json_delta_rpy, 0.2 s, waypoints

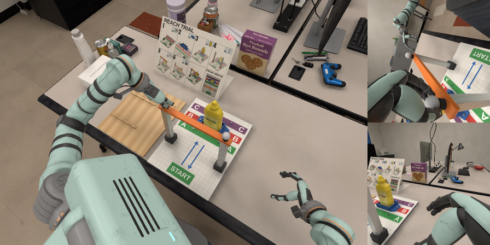R 405 -260 234, 7 69 -72, 99 -10 0, 68, tips 13 -1 104, 18 79 105, 4 80 106. L 485 199 308, 39 -1 -92, 12 99 5, 19, tips 12 -23 104, 17 -54 105, 3 -55 105. Base. Camera 97 -126 975, 44 28 -85, 46 -89 -6

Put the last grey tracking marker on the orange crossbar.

{"right": {"position": {"x": 0.4, "y": -0.7, "z": -0.3}, "rotation": {"roll": -0.1, "pitch": 0.0, "yaw": 0.0}, "grip": 0.86, "thumb": {"thumb_x": 0.2, "thumb_y": -1.1, "thumb_z": -0.5}, "middle": {"middle_x": -0.9, "middle_y": -0.8, "middle_z": -0.1}}, "left": {"position": {"x": 0.3, "y": 0.1, "z": 0.0}, "rotation": {"roll": -0.1, "pitch": 0.0, "yaw": 0.2}, "grip": 0.23, "thumb": {"thumb_x": 0.0, "thumb_y": 1.1, "thumb_z": 0.0}}, "base": {"forward": 0.0, "left": -0.9, "turn_left": 0.0}}
